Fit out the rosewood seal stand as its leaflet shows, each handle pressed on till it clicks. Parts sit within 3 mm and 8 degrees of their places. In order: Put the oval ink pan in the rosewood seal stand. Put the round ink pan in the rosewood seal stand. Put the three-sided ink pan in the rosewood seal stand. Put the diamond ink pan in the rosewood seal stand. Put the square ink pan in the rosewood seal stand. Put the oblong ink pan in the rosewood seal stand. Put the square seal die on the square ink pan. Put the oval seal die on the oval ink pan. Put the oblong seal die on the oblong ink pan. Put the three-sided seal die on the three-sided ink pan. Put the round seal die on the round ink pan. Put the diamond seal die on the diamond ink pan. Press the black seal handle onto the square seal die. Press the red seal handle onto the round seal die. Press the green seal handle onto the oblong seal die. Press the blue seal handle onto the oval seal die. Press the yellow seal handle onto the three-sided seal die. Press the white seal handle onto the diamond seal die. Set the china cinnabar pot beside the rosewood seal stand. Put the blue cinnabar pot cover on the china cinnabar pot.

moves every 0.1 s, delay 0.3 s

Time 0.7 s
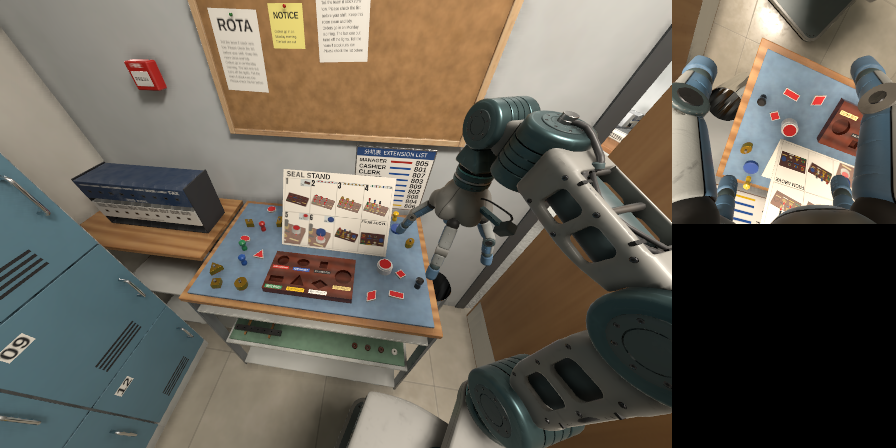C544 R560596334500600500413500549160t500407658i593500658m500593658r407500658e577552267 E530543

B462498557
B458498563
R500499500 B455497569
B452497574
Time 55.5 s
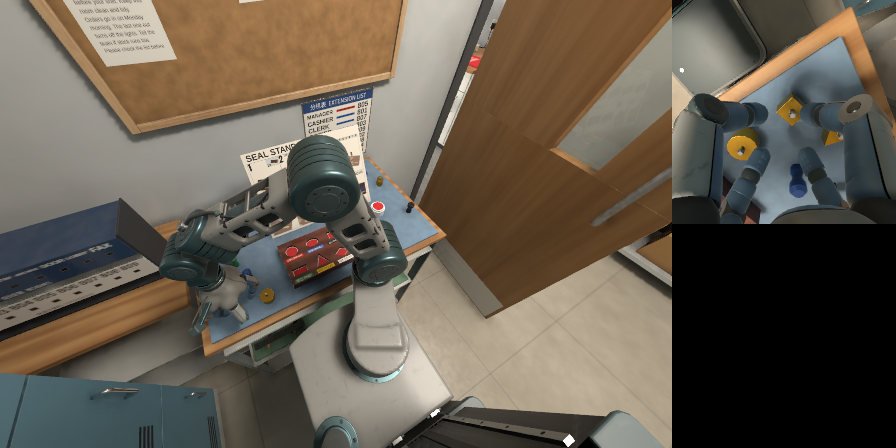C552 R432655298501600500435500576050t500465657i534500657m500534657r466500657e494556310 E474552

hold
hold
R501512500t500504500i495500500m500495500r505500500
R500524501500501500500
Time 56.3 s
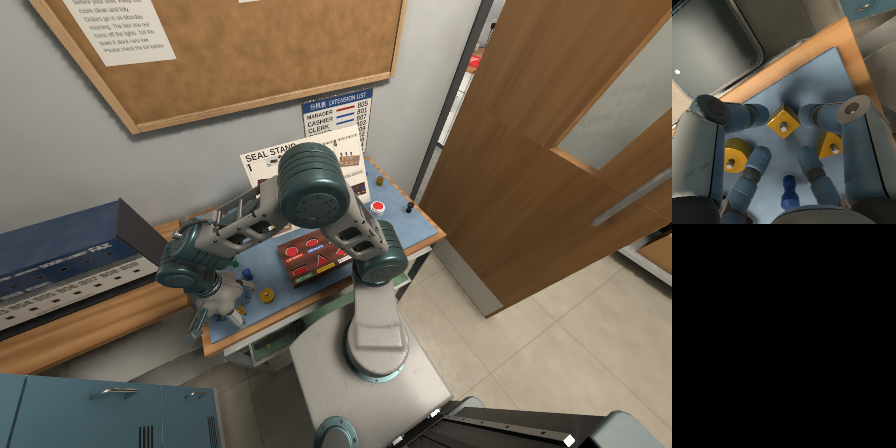C552 R430659297500600500434500576046t500467657i533500658m500533657r467500657e491558309 E474552

Rt500504500i495500500m500495500r505500500
Rt500504500i495500500m500495500r505500500
Rt500504500i495500500m500495500r505500500
Rt500504500i495500500m500495500r505500500
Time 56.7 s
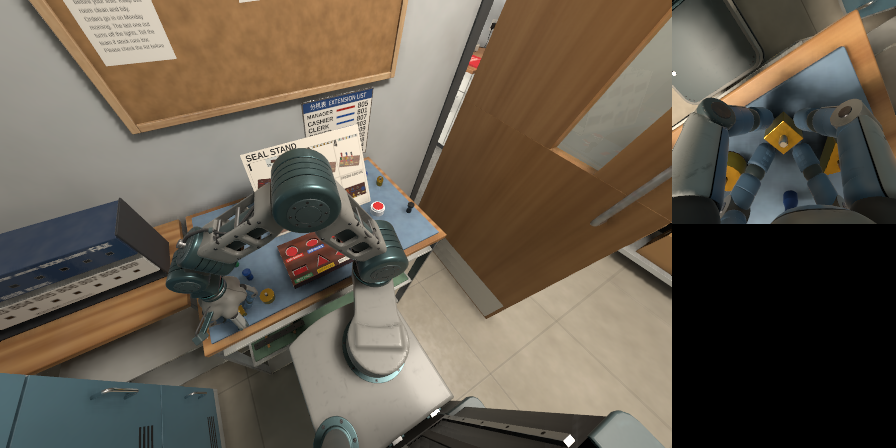C552 R430665297500600500435500576034t500472657i526500658m500526657r474500657e489559309 E474552

Rt500504500i500500499m500495500r501500500
Rt500501499i495500498m500497499r504500498
Rt500506497i487500494m500489495r512500494
Rt500511494i479500490m500482490r519500490
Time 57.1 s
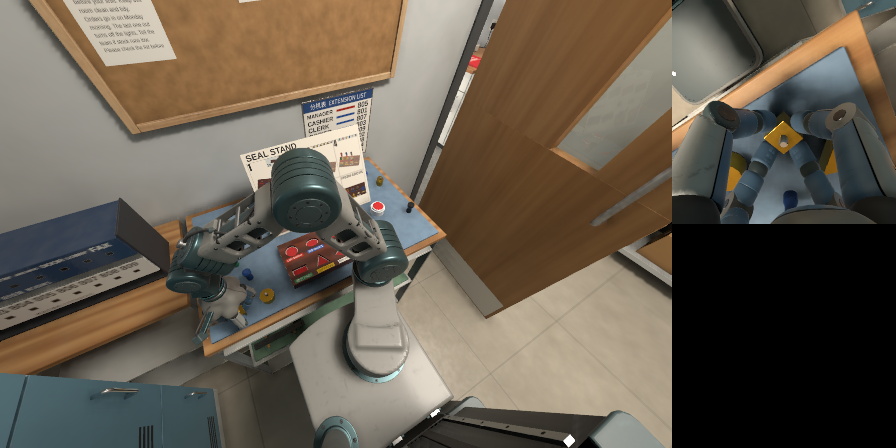C552 R430665297500600500435500576025t500477657i523500658m500521658r478500658e489559309 E474552

R500498500t500509496i484500493m500486493r516500493
R502487502r515500493
R505476506
R515471516500502500500
R525473526500503500500t500509496i483500492m500485492r516500492
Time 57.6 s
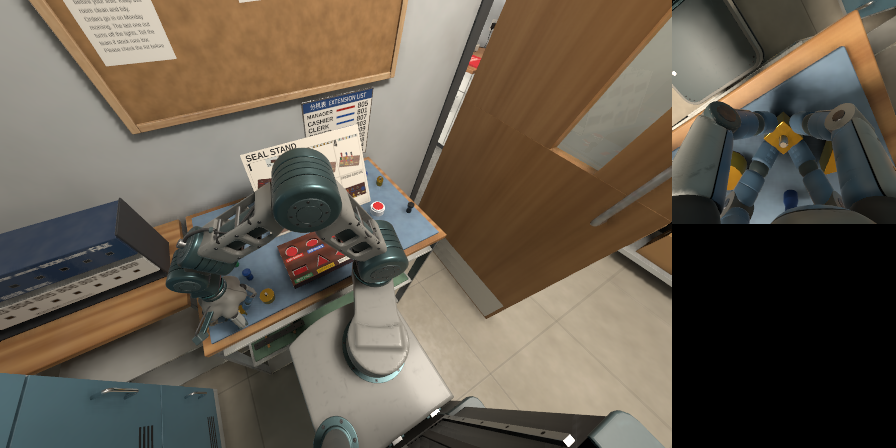C552 R431665297500600500435500576023t500478656i521500657m500520657r480500657e489559309 E474552

R532482533500503500500t500510496i481500491m500483491r518500491
R536490536500503500500t500512495i479500490m500481490r520500490
R537496537500504500500t500512494i478500488m500481489r521500489
R537499538500504499500
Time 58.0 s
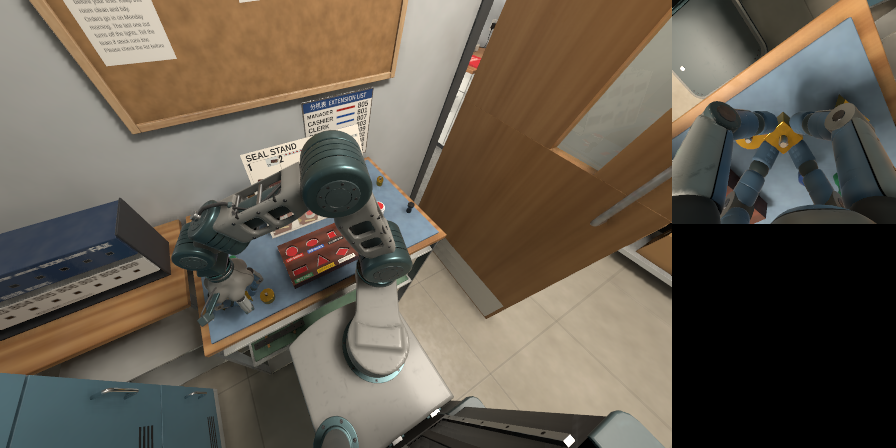C552 R438653305500600500437500578022t500478656i521500657m500520657r480500657e499555312 E474552

R536500538500504499500
R536500538500504499500
R537500538501504499500
R537500538501504500500
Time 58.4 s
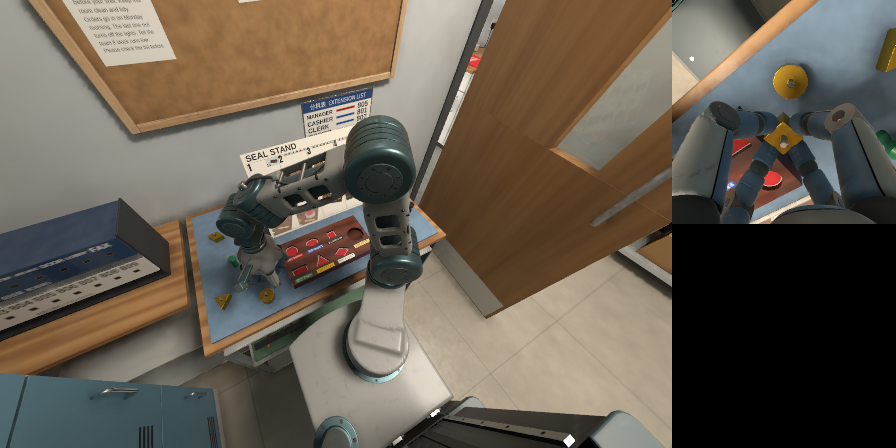C552 R454652321500600500441500581022t500478656i521500657m500519657r480500657e515551316 E474552

R536500537500504500500
R537500537500503499500
R537501538501503499500
R536502538501504500500
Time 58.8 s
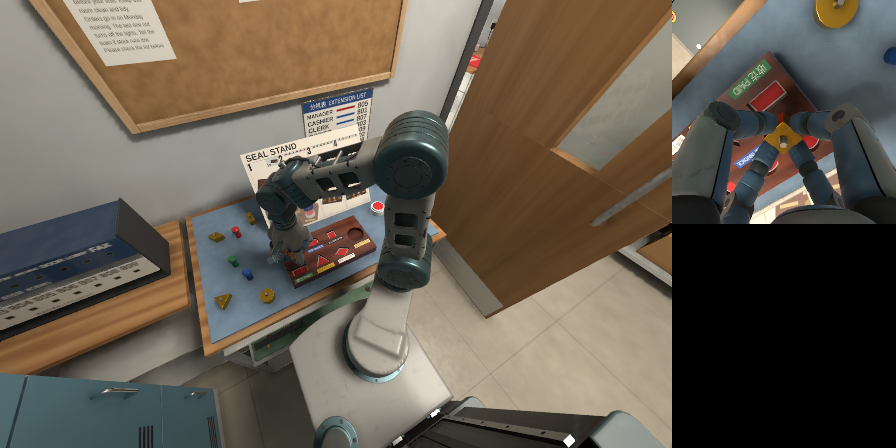C552 R470652338499600500446500584022t500478656i521500657m500519657r480500657e527550317 E474552

R536503537500504500500
R534504535500504500500
R526508528501503499500
R518511518501502499500
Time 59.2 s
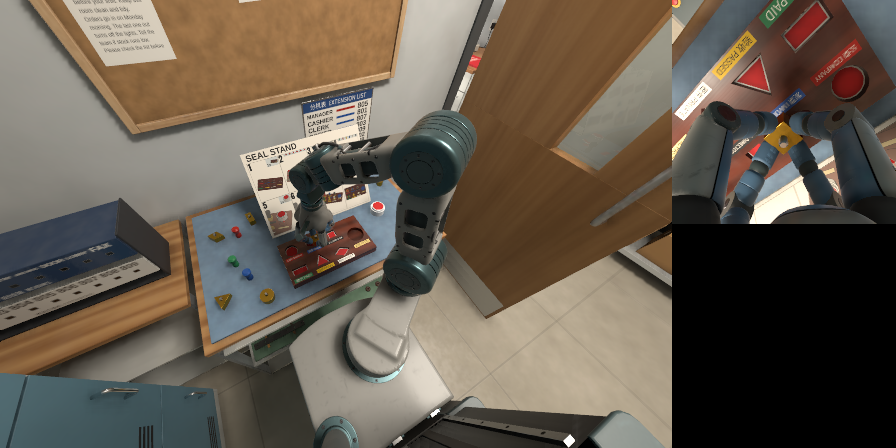C552 R485653354499600500451500587022t500478656i521500657m500519657r480500657e534550317 E474552

R508507509
hold
R500500500
R500500499
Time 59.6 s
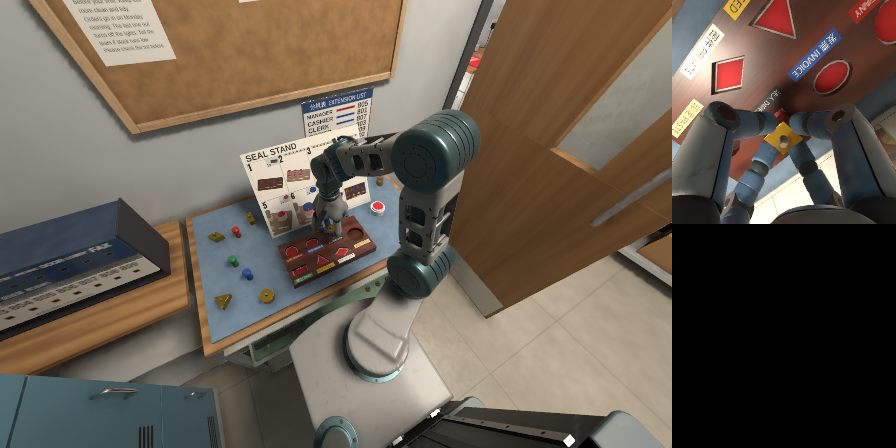C552 R495656364500600500454500589022t500478656i521500657m500519657r480500657e536550321 E474552

R500500499
R500503498
R500507498501501501500
R500509499
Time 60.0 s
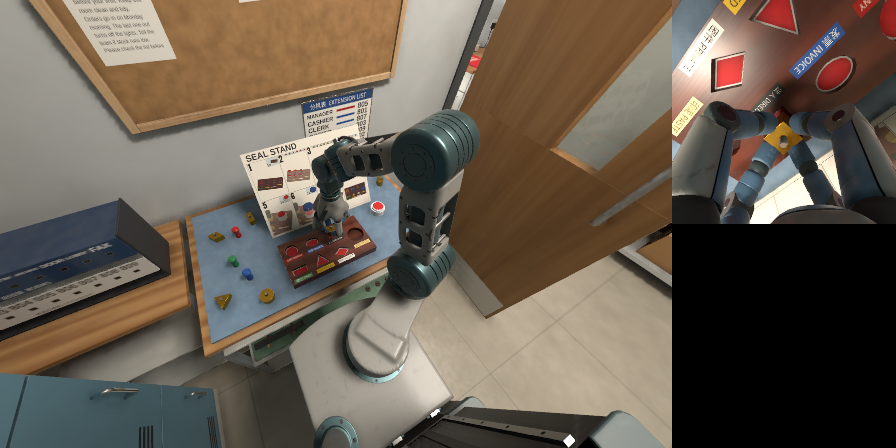C552 R496657365500600500454500589022t500478656i521500657m500519657r480500657e536551321 E474552

R500508499500500500500
R500505500
hold
hold
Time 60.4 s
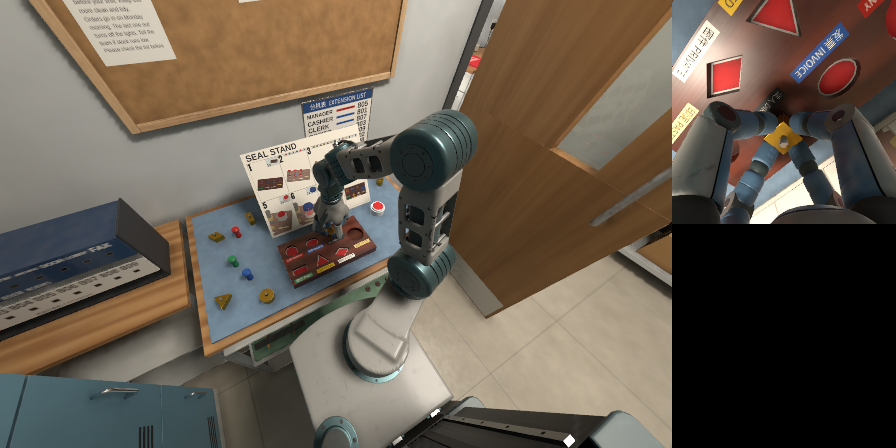C552 R496659364499600501455499589022t500478656i521500657m500519657r480500657e536551321 E474552

R500501500t500509496i484499492m500485492r516499492e503502499
Rt500503499i494500498m500495498r506500498
R500500499t500499500i501500500m500501500r499500500
R500498500t500497500i503500500m500503500r497500500
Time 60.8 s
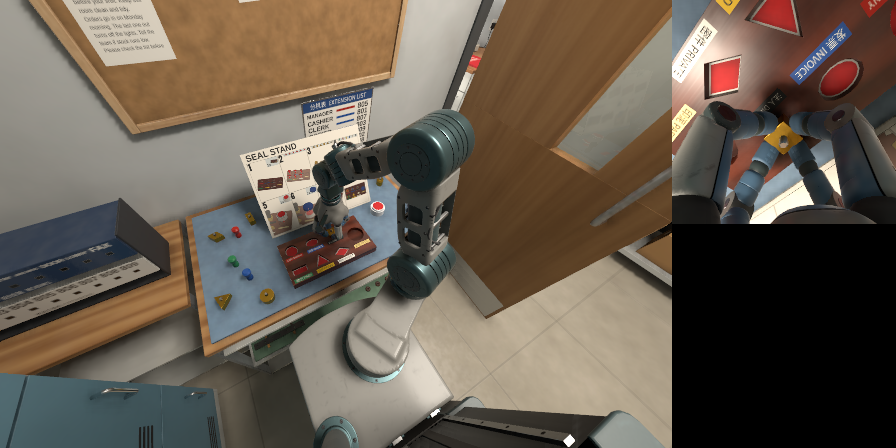C552 R496660364500600501454499589022t500478656i521500657m500519657r480500657e535551322 E474552

R501491502t500495500i505500500m500505500r495500500
R503482506500499500500t500483500i517500499m500518499r482500499
R509474517500496500500t500487501m500516500r484500500
R517470528500492500500i511500500m500512500r488500500
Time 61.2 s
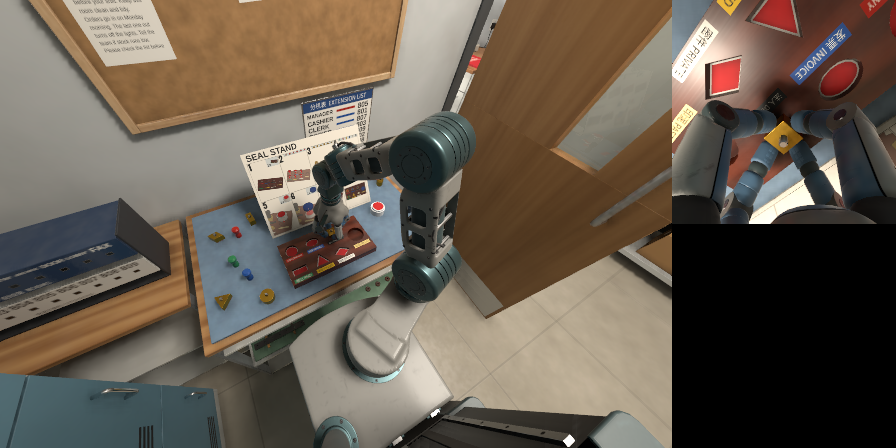C552 R496660364500600501454499589027t500476657i524500658m500522657r477500658e536552322 E474552

R525473537500490500500r496500500
R531480540500489500500
R536487540500488499500
R541491538500487499500
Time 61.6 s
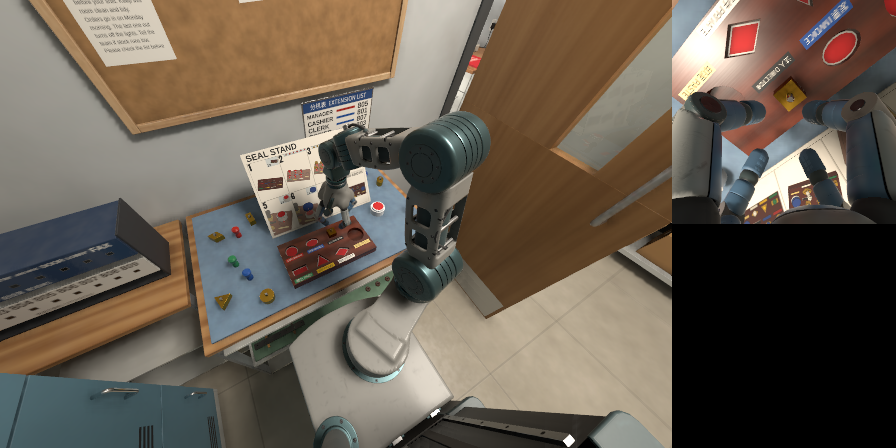C552 R501648373499600501447499585056t500462657i538500657m500537657r462500657e539551320 E474552

R544494535500486500500
R546496532500486500500
R546499531501486499500
R546501531501485499500
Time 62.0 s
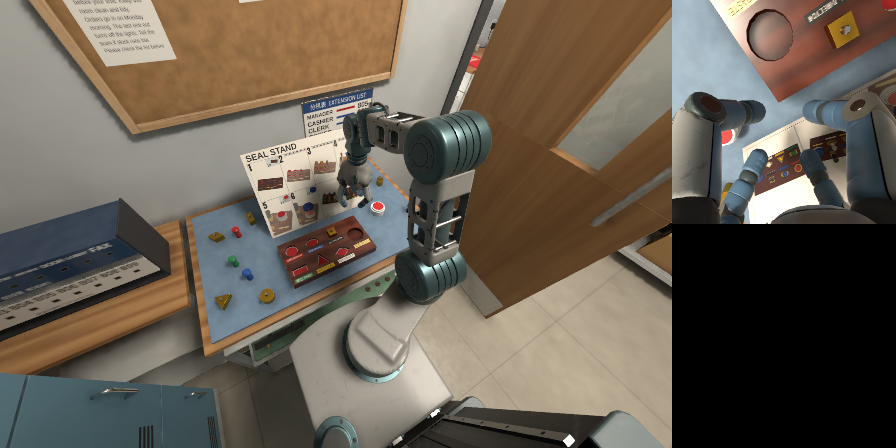C552 R517643390499600500432500574057t500462657i538500658m500538657r462500657e543552326 E474552

R545504532501485499500e515515522
R543507535501485499500
R537510539501484500500
R526513545500483500500
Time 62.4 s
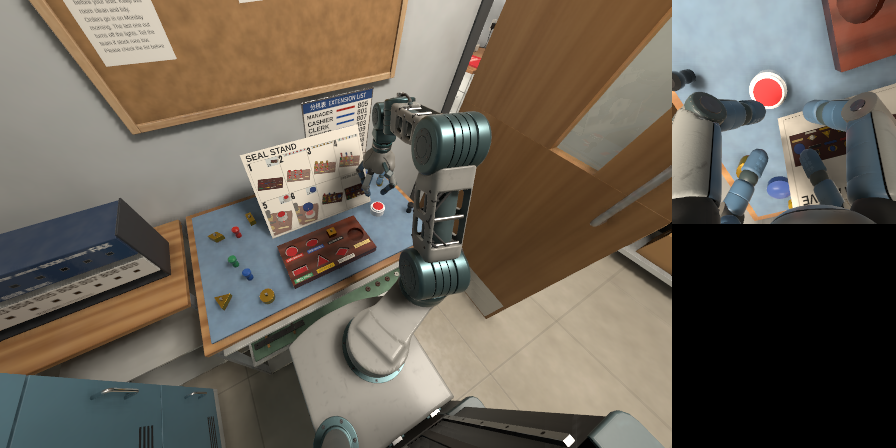C552 R537642404499600500418499557057t500462657i538500658m500538657r462500657e548556334 E474552

R513517550501483499500
R501520551501484499500
R492520545501485499500
R487518536501488499500
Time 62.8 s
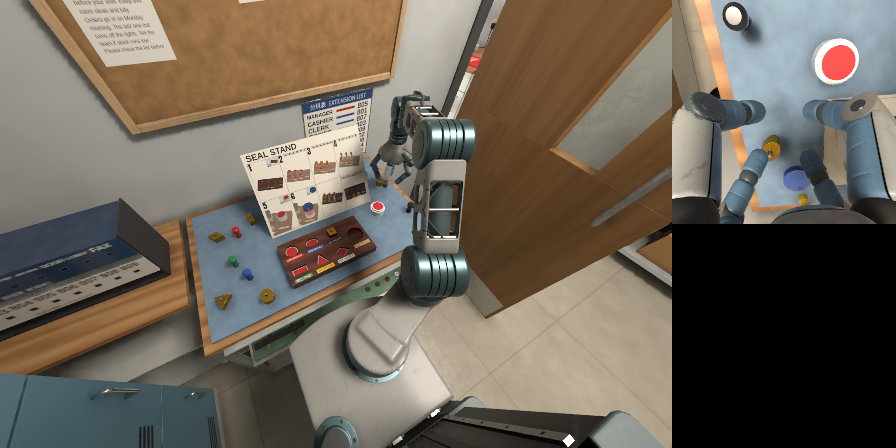C552 R551647421499600499406499535057t500462657i538500658m500538657r462500657e552566349 E474552

R490511520502493499500
R494504507
R498500501501500500500
hold
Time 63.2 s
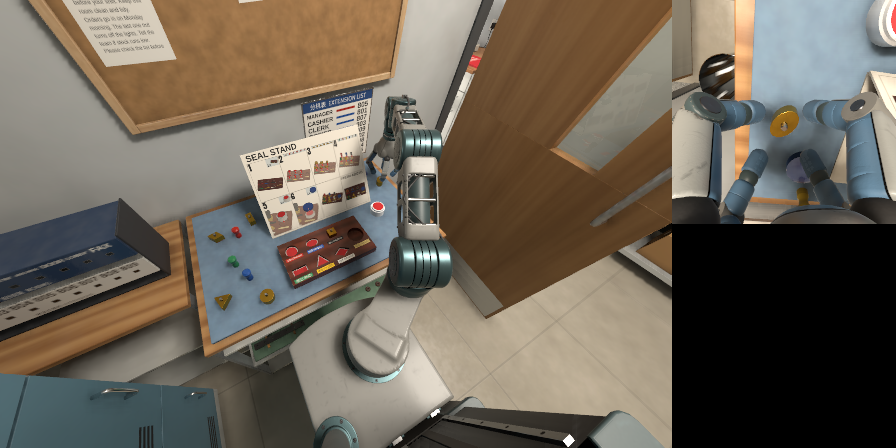C552 R549654437500600499402500517057t500462657i538500658m500538657r462500657e548581366 E474552

hold
hold
hold
hold
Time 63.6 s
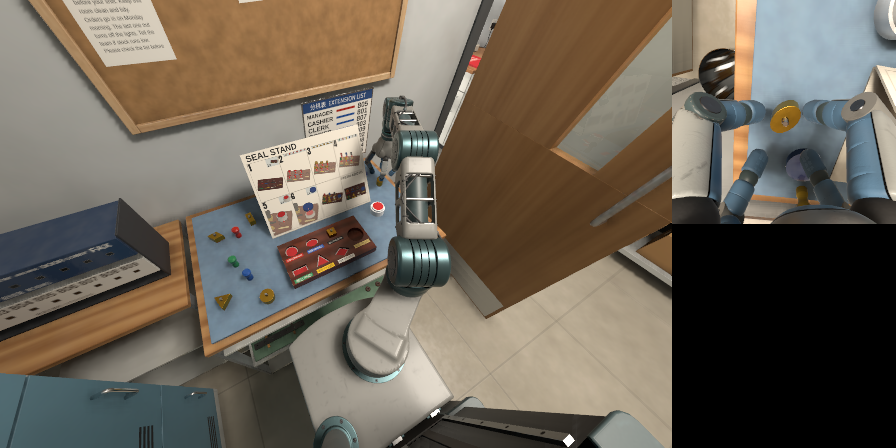C552 R548655439500600500401500515057t500462657i538500658m500538657r462500657e547582367 E474552

R499499500
hold
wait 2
R500513500500501500500t500505500i495500500m500496500r505500500
R499525500500503500500
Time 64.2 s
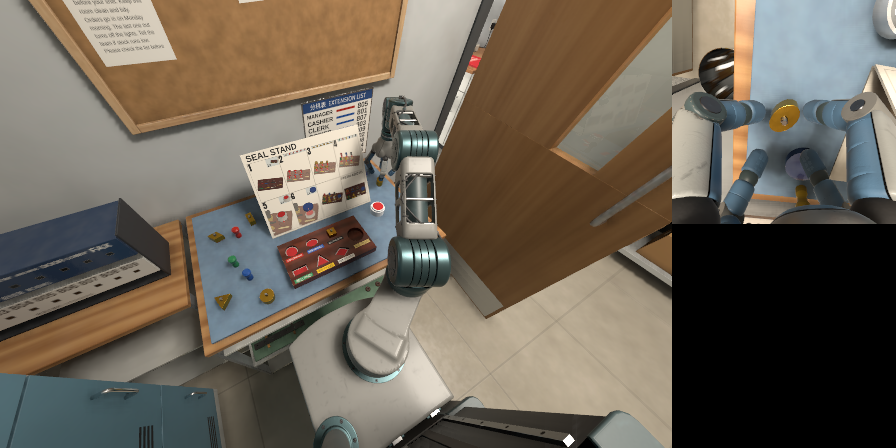C552 R548655439500600500401500515057t500462657i538500658m500538657r462500657e547582367 E474552

R500526500t500505500i495500500m500496500
R500518499t500505500i495500500m500496500r505500500
R500510499t500505500i495500500m500496500r505500500
Rt500505500i495500500m500496500
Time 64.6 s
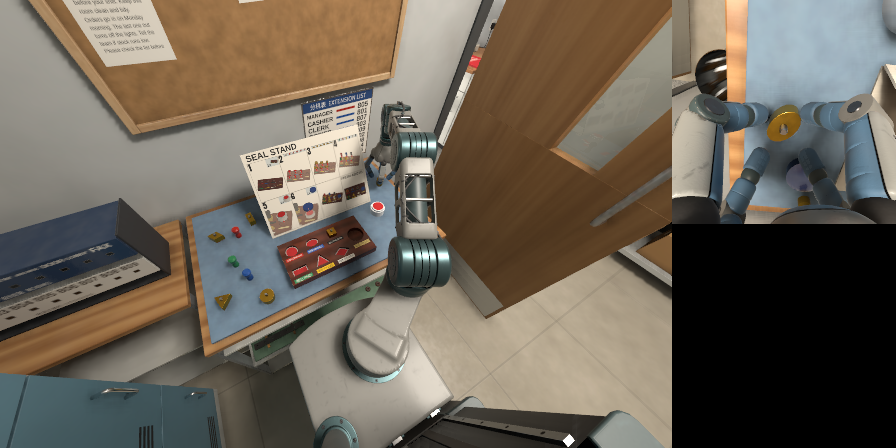C552 R548662439500600500402500518049t500466657i535500658m500535657r466500657e547583368 E474552

Rt500505500i495500500m500496500r505500500
Rt500505500i500500499m500496500r499500500
Rt500505500i500500499m500496500r499500500
Rt500505500m500496500
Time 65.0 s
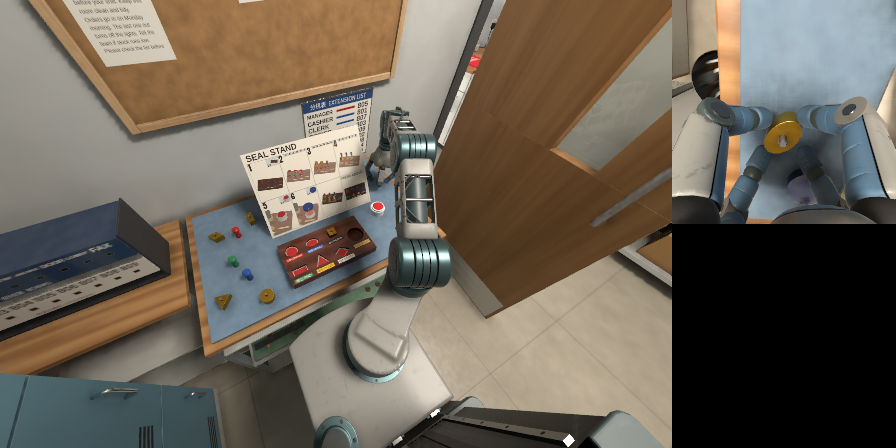C552 R548666439500600500402500518040t500472657i531500658m500531657r470500658e547585369 E474552

Rt500499500m500496501
R500500500m500496501r501500500
Rm500495500
Rm500494500
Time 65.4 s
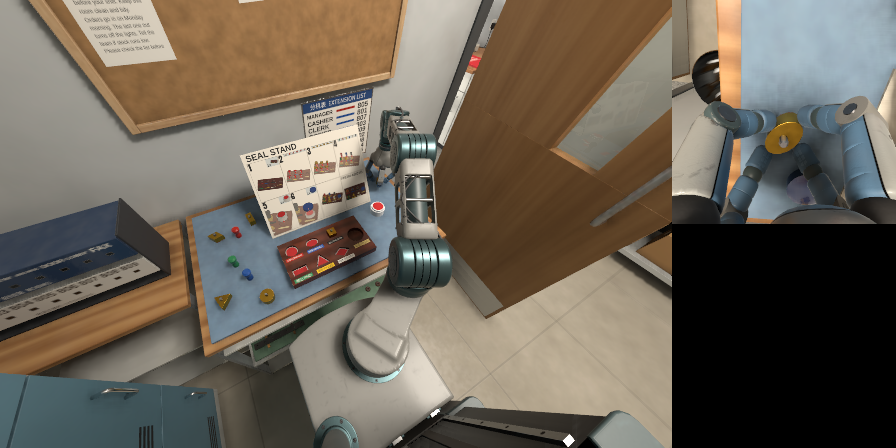C552 R548666439500600500402500518030t500477658i531500658m500526657r469500658e547585369 E474552

Rm500494500
Rt500506498i492500498m500492497r509500497
Rt500511495i484500494m500485492r517500493
Rt500515493i478500491m500480488r523500490
R501500500
Ri480500491r520500491
